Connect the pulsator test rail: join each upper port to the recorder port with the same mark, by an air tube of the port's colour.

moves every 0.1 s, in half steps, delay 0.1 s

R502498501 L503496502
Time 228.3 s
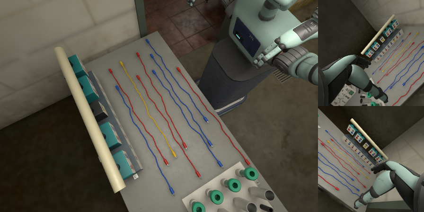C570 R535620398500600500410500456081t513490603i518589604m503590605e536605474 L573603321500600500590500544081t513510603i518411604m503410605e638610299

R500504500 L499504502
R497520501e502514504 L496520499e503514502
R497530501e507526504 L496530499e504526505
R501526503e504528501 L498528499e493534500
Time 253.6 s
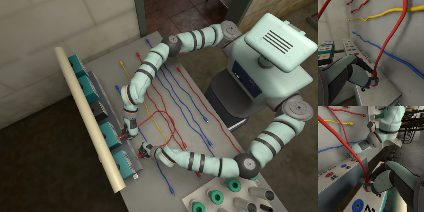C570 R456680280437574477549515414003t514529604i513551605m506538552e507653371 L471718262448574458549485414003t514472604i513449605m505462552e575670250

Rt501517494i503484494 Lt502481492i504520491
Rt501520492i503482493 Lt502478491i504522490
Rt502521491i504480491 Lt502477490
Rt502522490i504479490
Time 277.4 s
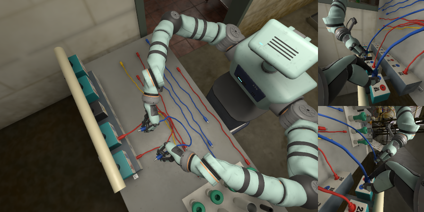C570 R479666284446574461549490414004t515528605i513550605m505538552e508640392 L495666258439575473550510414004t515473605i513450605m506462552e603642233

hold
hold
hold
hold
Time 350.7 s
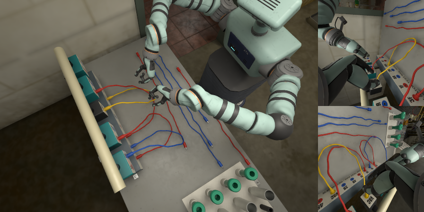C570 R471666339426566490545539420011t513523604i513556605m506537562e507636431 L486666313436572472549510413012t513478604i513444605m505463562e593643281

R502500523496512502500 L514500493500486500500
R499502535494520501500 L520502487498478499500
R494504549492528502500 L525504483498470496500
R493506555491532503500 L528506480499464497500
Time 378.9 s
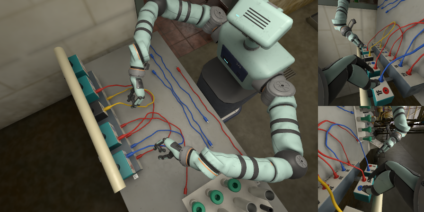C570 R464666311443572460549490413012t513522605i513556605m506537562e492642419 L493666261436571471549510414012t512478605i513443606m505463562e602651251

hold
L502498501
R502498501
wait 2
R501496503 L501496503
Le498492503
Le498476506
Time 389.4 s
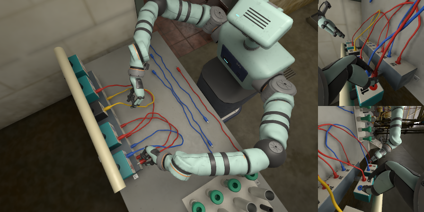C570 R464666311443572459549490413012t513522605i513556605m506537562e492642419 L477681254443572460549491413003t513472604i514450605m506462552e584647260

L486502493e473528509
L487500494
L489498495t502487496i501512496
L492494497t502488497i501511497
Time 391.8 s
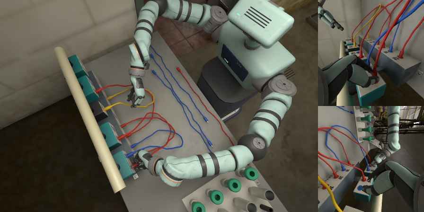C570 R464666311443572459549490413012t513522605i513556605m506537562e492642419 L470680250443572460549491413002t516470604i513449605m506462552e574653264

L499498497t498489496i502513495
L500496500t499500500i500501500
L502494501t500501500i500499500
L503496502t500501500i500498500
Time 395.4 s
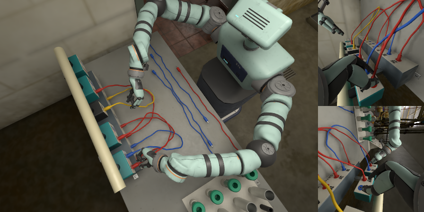C570 R464667310443572460549490413012t513522605i513556605m506537562e492642419 L474681252443572459549490414008t513475604i513446605m506464560e581651260

L510474507t500501500i500499500m499500502
L508464505i500501500
L507460504m500499502
L505466503t500499500
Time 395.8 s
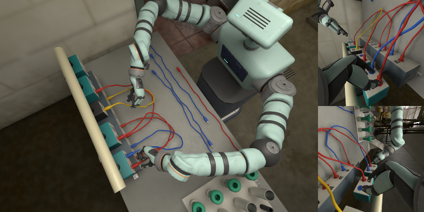C570 R464666311443572459549490413012t513522605i513556605m506537562e492642419 L476674253443571459549490414012t513478604i513443605m505464562e582648261

L505478503
hold
hold
hold
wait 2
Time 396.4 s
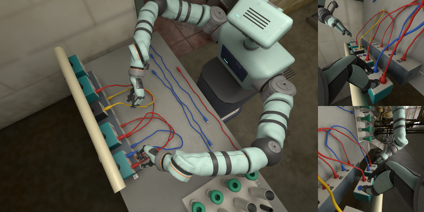C570 R464666311443572459549490413012t513522605i513556605m506537562e492642419 L476672253443571459549490414012t513477604i513443605m506463563e582647261

L503498502
hold
L503498502
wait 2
L517492511
L535486520
L554476531
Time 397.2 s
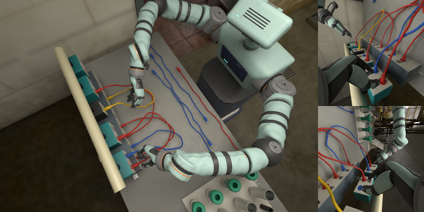C570 R464666311443572459549490413012t513522605i513556605m506537562e492642419 L477672254443571459549490414012t513477604i513443605m506463563e584646260

L567472539e559472483
L559476534
L541482525
L520492513
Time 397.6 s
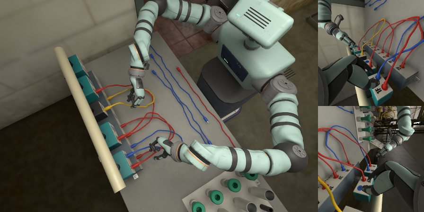C570 R464666311443572459549490414012t513522605i513556605m506537562e492642419 L490667261443571459550490414012t513477604i513443605m506463563e597641256

hold
hold
hold
hold
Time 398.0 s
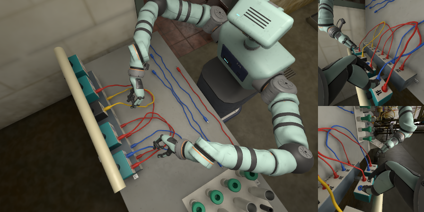C570 R464667310443572460549490413012t513522605i513556605m506537562e492642419 L492666262443571459549490414012t513477604i513443605m506463563e599640256

hold
L502494504
hold
hold
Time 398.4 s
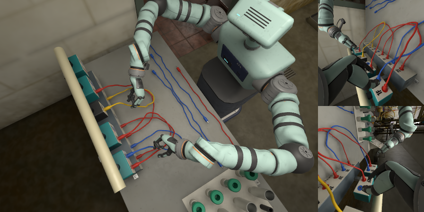C570 R464666311443572459549490413012t513522605i513556605m506537562e492642419 L492666262443571459549490414012t513477604i513443605m506463563e599640256

hold
B496500500
B484500501
B468500501
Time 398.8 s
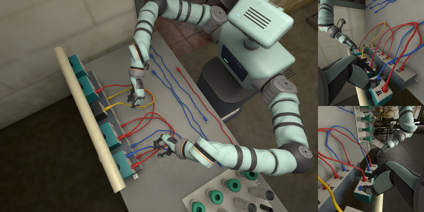C570 R465667311444572460549490413012t513522605i513556605m506537562e493642419 L493667263444572459549490414012t513477604i513443605m506463563e600640256

B458500501
B456500501
B462500501
B476500501
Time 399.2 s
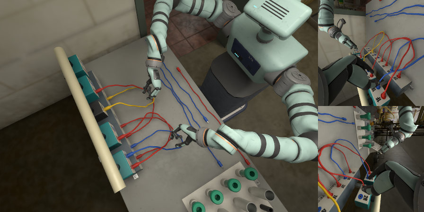C570 R483665321443571459550490414012t513522605i513556605m506537562e507641428 L511664272443571459550490414012t513477604i513443605m506463563e615640264

hold
hold
hold
hold
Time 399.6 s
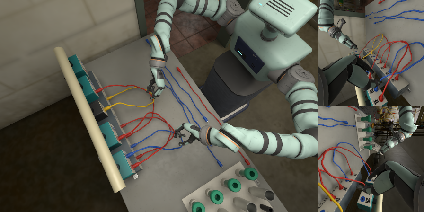C570 R483668320444572460549490414012t513522605i513556605m506537562e512643429 L511667272444572459550490414012t513477604i513443605m506463563e619641267

hold
hold
hold
hold
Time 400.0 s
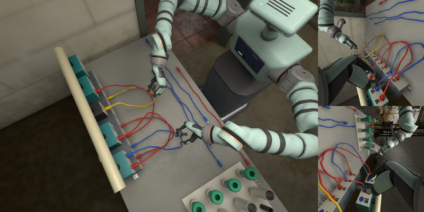C570 R485666322443572459550490414012t513522605i513556605m506537562e512642430 L513665273443571459550490414012t513477604i513443605m506463563e620640267

hold
hold
R505498510500506500500 L512498500499494502500
R506504520502512501500 L520504499499486502500
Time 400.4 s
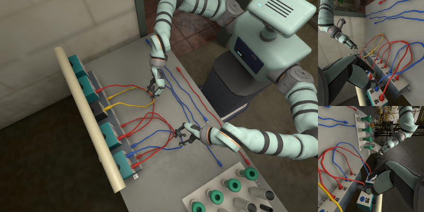C570 R484667321443572460549490413012t513522605i513556605m506537562e512642430 L513666273444571458550490414012t513477604i513443605m506463563e620640267

R505512532502522501500 L529512495500478500500
R503518543503530499500 L537518491499470502500
R505520547503534499500 L544520488501464503500
R506520549503536499500 L545520489501462503500
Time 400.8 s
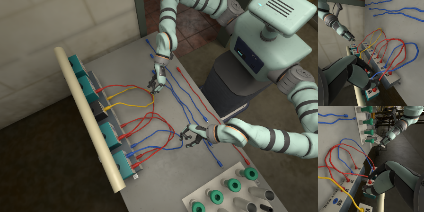C570 R485670329437572472532492406012t513522605i513556605m506537562e514637435 L520670270452570448566490426012t513477604i513443605m506463563e626638266

R503522550503536499500 L544520488501462503500
R503522550503536499500 L544520488501462503500
R503520547503536499500 L544520488499462502500
R503520547503536499500 L544520488499462502500
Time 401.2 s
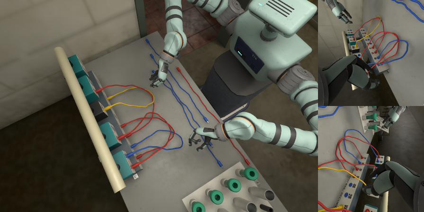C570 R485675340431572491506493400012t513522605i513556605m506537562e516633440 L530675267467570436585492448012t513477604i513443605m506463563e634636266

R503520550503538499500 L542520487501462503500
R503520550503538499500 L542520487501462503500
R503520547504536501500e505488492 L545522486501462503500e503496502
R502522549504536501500 L545522486501462503500
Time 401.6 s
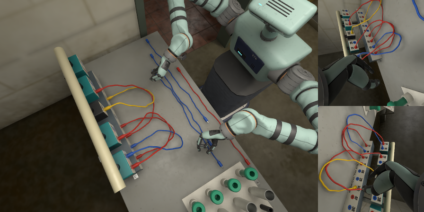C570 R485681353432572515474495403012t513522605i513556605m506537562e517631441 L541681263487569429597495478012t513477604i513443605m506463563e638637265

R502522549503536499500 L543520485499462502500
R502522549503536499500 L542520487499462502500
R502520549504536501500 L542520487501462503500
R502520549504536501500 L543522485502462501500
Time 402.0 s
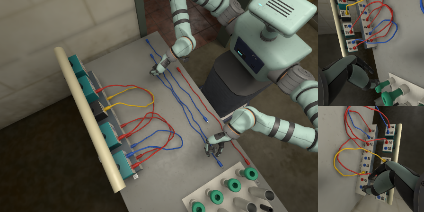C570 R485686363438572532452497412012t513522605i513556605m506537562e517630441 L550686260504569427600497503012t513477604i513444605m506463563e639637265

R502520549503536499500 L543520485500462500500
R502522549503536499500 L543520485499464502500
R500522548503536499500 L543520485499462502500
R500522548504536501500 L543522485501462503500
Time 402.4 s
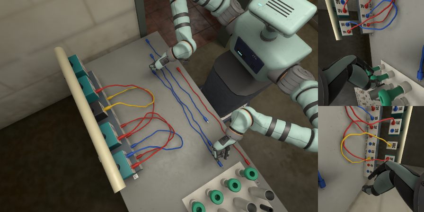C570 R485692376451571551428499431012t513522605i513556605m506537562e518629438 L562692256526569433594498535012t513477604i513444605m506463563e638637265

R499528545504534501500 L538528486501466503500
R499538538502528501500 L532538488499472502500
R501560524500518500500e489518469 L520560494499482502500e467510500
R501578513501508498500 L511578498500490500500
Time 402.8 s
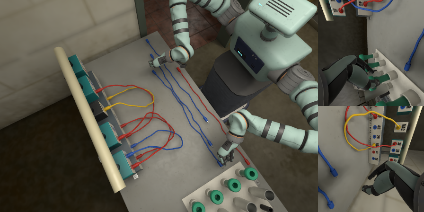C570 R485700383461570560416499446012t513522605i513556605m506537562e518629435 L568700253538570439585500552012t513477604i513443605m506463563e636638265

R501582506 L504582501
R503574502500500500500 L503574502
R503548502 L503546502
R503520502 L502520504
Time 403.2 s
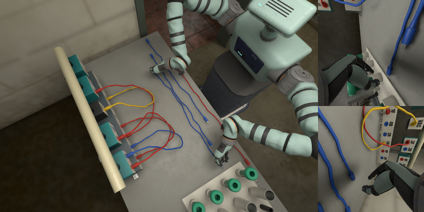C570 R485718384463569562414500448012t513522605i513556605m506537562e514638427 L569718253540569440584500555012t513477604i513443605m506463563e627645263

R503506502 L502504504
hold
hold
hold
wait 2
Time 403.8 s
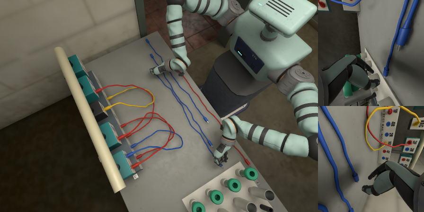C570 R485719384463569562414500448012t513522605i513556605m506537562e513639426 L569719253539570440584500555012t513477604i513443605m506463563e627645263

L501498503
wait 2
L502496501
hold
R501504503500496500500 L500504500
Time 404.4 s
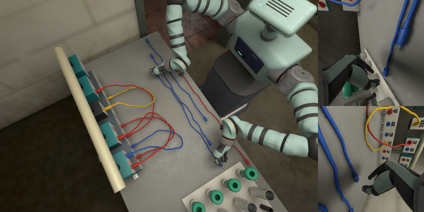C570 R485719384463570562414500448012t513522605i513556605m506537562e513639426 L569719253539570440584500555012t513477604i513443605m506463563e627645263

R499516502500488500500 L498516499500502500500
R499528502500482500500 L499526497499504502500
R499534502500480500500 L499530497499504502500
R501530503500486500500 L501528498500504500500
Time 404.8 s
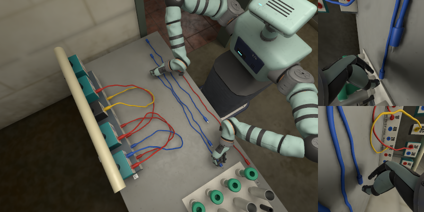C570 R485725384456569557421500438012t513522605i513556605m506537562e511643428 L569725252538570439585500553012t513477604i513443605m506463563e625648263

R501522503498494499500 L502522501
R502514501t500506500i500495500 L502512501t500496500i500505500
L502504501
Rt500506500 Li500505500
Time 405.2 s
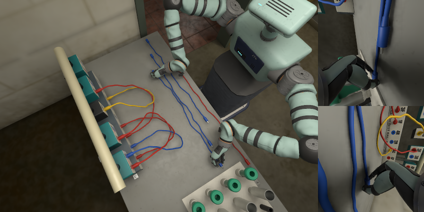C570 R485729384455570555423500436007t512525605i513553605m506537562e511646428 L569729252537570439585500552008t513475604i513447605m506463563e624650262

Rt501506500i501495500 Lt500496500i501505500
Rt500502500i500499500 Li501505500
Rt501510497i501491497m500500499 Li501504499
Rt502518492i503482492m500500497 L501498503t501489496i502513495m500500498
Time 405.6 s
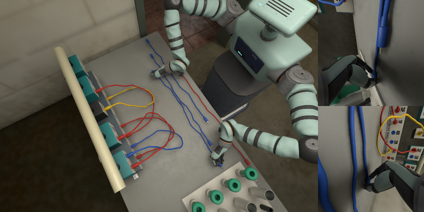C570 R485729384455570555423500436004t512528605i513552606m506537562e511646428 L569729252537570439585500552005t513474605i513449606m506463563e624650262

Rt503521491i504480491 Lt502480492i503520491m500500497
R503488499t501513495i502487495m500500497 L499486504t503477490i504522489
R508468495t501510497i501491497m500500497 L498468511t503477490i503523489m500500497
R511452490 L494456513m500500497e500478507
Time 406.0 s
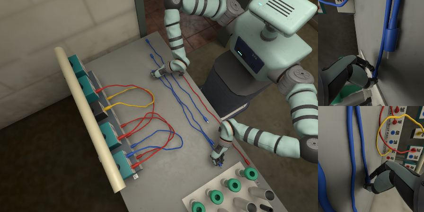C570 R485727384455570555423500436003t512529604i513550605m506537559e511645428 L568727252537570439585500552001t510471603i519451605m506463560e624650263

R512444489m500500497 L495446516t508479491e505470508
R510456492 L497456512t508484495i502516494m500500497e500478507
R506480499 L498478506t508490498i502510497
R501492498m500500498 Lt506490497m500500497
